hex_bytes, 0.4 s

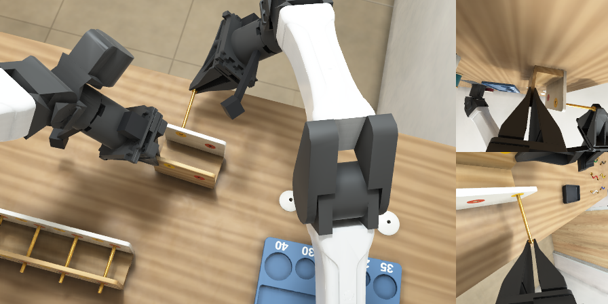R -1 739 392, -68 73 5, -71 -67 22, 7. L -67 752 272, 71 68 -19, 30 -4 95, 5. Camera 1603, 6 93 36, 100 -6 0

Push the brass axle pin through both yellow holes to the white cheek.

8497FD8249EB83284BFFF800800800800800800FFF
